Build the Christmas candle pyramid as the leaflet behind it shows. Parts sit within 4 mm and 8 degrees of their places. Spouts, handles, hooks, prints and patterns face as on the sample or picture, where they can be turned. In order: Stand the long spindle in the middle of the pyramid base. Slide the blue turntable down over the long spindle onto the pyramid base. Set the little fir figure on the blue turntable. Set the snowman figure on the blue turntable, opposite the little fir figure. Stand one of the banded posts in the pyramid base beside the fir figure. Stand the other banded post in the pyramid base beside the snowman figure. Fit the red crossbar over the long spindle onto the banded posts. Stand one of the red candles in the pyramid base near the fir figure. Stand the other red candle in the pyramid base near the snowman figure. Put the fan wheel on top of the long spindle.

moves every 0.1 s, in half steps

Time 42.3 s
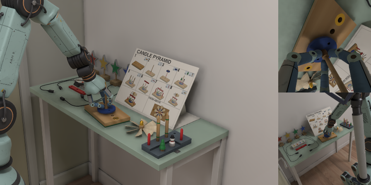C522 R464669624537589526574455550017t500485644i515509645m485509645e406550557

R498478498t500494501i505503500m496502500
R489468489498496498500t500492502i506503501m495503501
R477462476496492498500t500492502m495503501
R461474454494486497500t500495502
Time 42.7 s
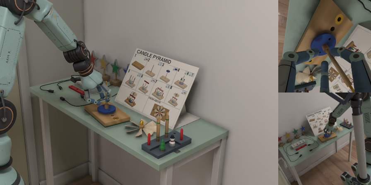C522 R460661620537589526571455554030t500477645i520512646m480512646e402547552

R453490432489478495500i502501501m498501501
R472496422485472493500
R502496421485470493500t500499500
R526498425483470494500
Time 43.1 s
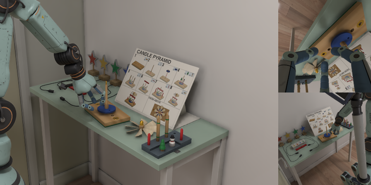C522 R456660605536590525557457570033t500475646i521512647m479512647e393544540

R541498425483468494500
R547496429483468494500
R553494426483466494500
R555494428483466494500
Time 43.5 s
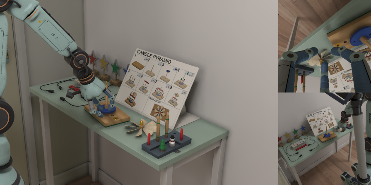C522 R467659587534591523533465588034t500475646i521512647m479512647e390543540

R557496428483468494500
R557496428485468493500
R555496426485466493500
R555496428483466492500
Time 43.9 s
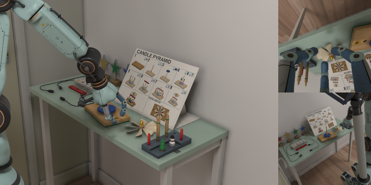C522 R479658571532592522509474596034t500475646i521512647m479512647e393544543

R555498430483466494500
R557496430485466493500
R557496430485466493500
R560496436485468493500
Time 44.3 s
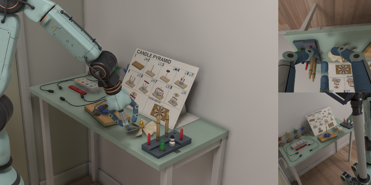C522 R490658558531593521486483597034t500475646i521512647m479512647e401546545

R566496439485468493500
R573498450485468495500
R579498468485470495500
R585498487487474495500
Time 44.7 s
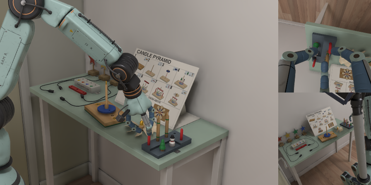C522 R508657546529594518460494591034t500475646i521512647m479512647e415550543

R581500506491480495500
R564512512496486496500
R545526511496490498500
R523528508
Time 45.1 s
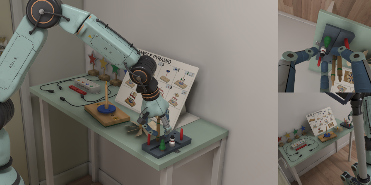C522 R520660548528594518451498587034t500475646i521512647m479512647e428556543

R506522501500498498500
R500512498
hold
hold
hold
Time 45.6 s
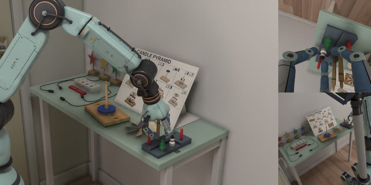C522 R521663548529594518450499586034t500475646i521512647m479512647e429557543

R498510502
R496522502
R498536502498500498500
R498544502
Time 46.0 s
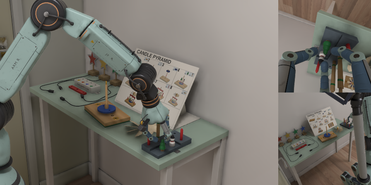C522 R521668549529594517450500586034t500475646i521512647m479512647e431558543

R498538502
R500526500
hold
R500504500
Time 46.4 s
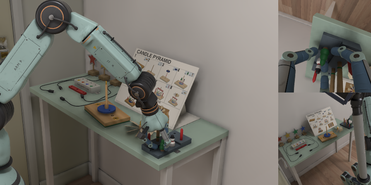C522 R521674549529594517450500586034t500475646i521512647m479512647e434560543

hold
Rt500504500i495497500m504497500
hold
Rt500504501i495497500m505497500
Rt500504501i495497500m505498500
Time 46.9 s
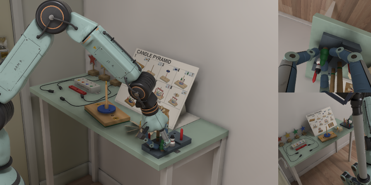C522 R521674549530594517450500586025t500479647i517510647m482510647e434560543

Rt500505500i495497500m505498500
Rt500506500i495497500m505497500
Ri499499500m505497500
Rt500503499i496498498m503498499
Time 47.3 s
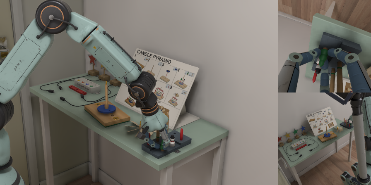C522 R521674549530594517450500586017t500483648i514508648m486508648e434560543

Rt500506497i492495495m506496496
Rt500507496i490494494m508495495
R500498500i491494495
R500492500m507496496
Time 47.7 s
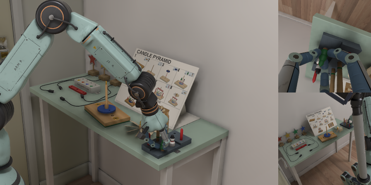C522 R521674549529594517450500586015t500483647i513508647m487508647e434560543

R502482500
R502472500
R500472500
R500480500
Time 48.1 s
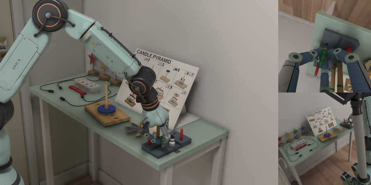C522 R521669549530594517450500587015t500483647i513508647m487507646e431558543

R500490500
hold
hold
hold
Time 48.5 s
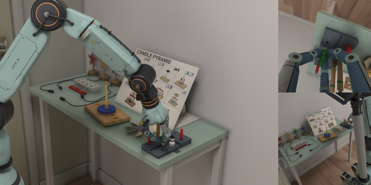C522 R521667549530594517450500586015t500483647i513508647m487507646e431558543

R500488502500502500500
R500474502
R498454500500504500500
R500436500500508500500
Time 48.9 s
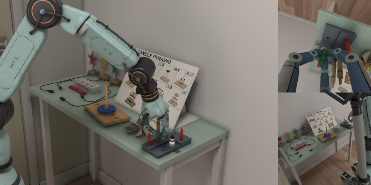C522 R521660549530594516452500588015t500483647i513508647m487507646e428556543

R500416500500510500500
R498400500500510500500
R498396502500512500500
R495394509500514500500t500508496i491493495m508496496
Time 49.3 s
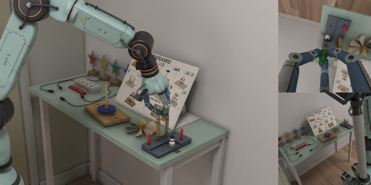C522 R520641549531594514459500591015t500483647i513508647m487507646e419552543

R484404524500518500500t500509496
R470414541500524500500t500508496
R456434561500528500500t500507497i492494496m506496497
R448456576500532500500t500508496i491493495m507496496
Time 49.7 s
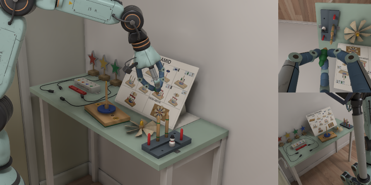C522 R513621560534594507479501598015t500483647i513508647m487508646e407548545

R442478584500534500500t500509496i490493495m508495496
R439492587500532500500i489492494m509494495
R439500587500532500500
R439500589500534500500t500510496
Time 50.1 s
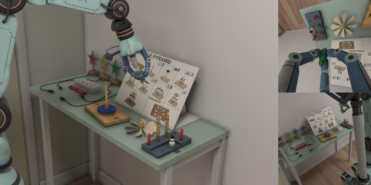C522 R499619578535594497504502600015t500483647i513507647m488507646e399546545

R437500589502534502500
R439502587502532502500
R439502587500532502500
R439502589500534500500
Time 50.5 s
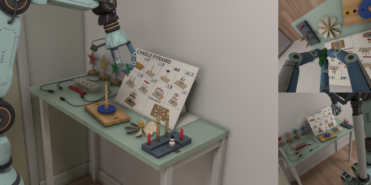C522 R487619595534593489525503597015t500483647i513507647m488507646e400546547

R439502589500534500500
R441502587500532502500
R441506587500532502500
R440512585500532502500
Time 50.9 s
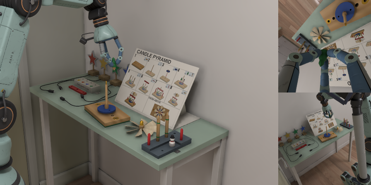C522 R473619614530593480548503587015t500483647i513507647m488507646e405549556

R446526578502532502500
R453544569502530502500
R465564552500526502500
R477580535500522500500
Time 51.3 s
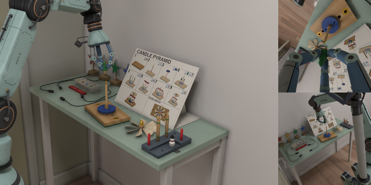C522 R463628629525593474567504575015t500483647i513507647m488507646e408555569

R488588519500516500500t500508496i491493495m507496497
R495588507500512502500i492493495m506497497
R500588500500510502500t500509496m507496497
R502588500502508500500t500510495i490492494m508495496
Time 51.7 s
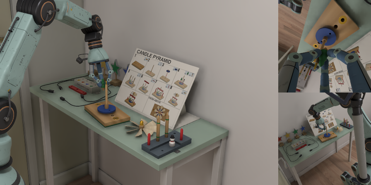C522 R461648631521593470574504567015t500483647i513507647m487508646e412561576

R500578500502506500500m509495495
R500568500500504500500
R500546500500502500500
R500530500m508494496
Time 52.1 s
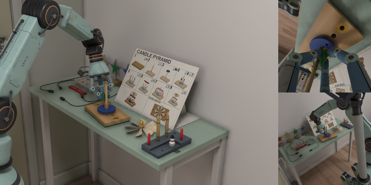C522 R461663631520593470577504564015t500484646i513507647m488508646e414565580

R500514500t500507497i492494496m504496498
hold
hold
hold
R500500500502500502500
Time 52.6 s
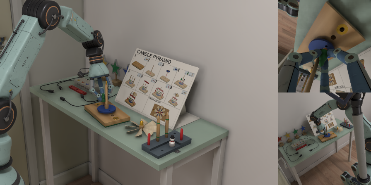C522 R461664631520593470577504564015t500483647i513508647m487508646e415565581

R500502500
R502506498504500504500
R502510500506500503500
R502508500502500502500
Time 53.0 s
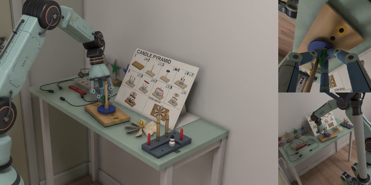C522 R461666631518595473577504564015t500483647i513508647m487508646e415565580

R498508500498500500500
R498510504494500497500
R496508504491500493500
R498506504491500495500
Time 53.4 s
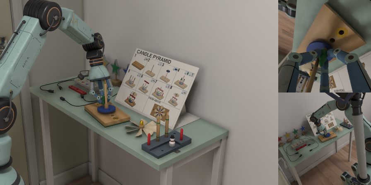C522 R461667632520593469577504564015t500483647i513508647m487508646e415566582

R498504502
R500504500498500498500
hold
Rt500508496i492493495
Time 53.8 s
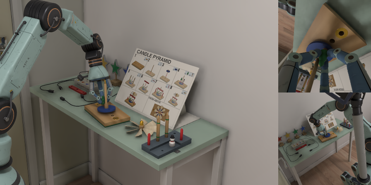C522 R461668632522592467577505564015t500483647i513508647m487507646e415567583

Rt500509496i491492495m507496497
Rt501511495i488490493m510494495
R500504500t501515493i484488490m515492492
R500506498498500502500t501515492i484488489m515491491
R502506498
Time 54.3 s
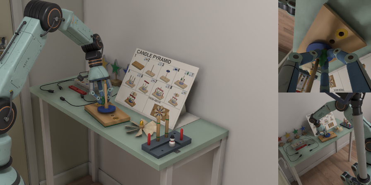C522 R461668632521592467577506564014t500484646i513507647m488507646e415568584

R502506498i483488489
hold
hold
R502504500
